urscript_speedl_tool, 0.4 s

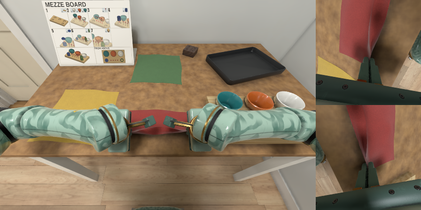R 112 411 208, 0 91 41, -2 -41 91, 3. L -103 411 205, 0 92 40, 1 40 -91, 2. Base. Head 0 52. Camera 440, 0 78 62, 100 0 0

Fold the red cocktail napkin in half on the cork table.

speedl(in_tool([0.001, -0.013, 0.005, -0.05, 0.00, 0.00]), a=5) # right
rq_move(244) # right
speedl(in_tool([0.000, 0.013, 0.004, 0.04, 0.01, -0.01]), a=5) # left
rq_move(245) # left
set_base([0.000, 0.000, 0.000])
set_head([0.00, 0.00])
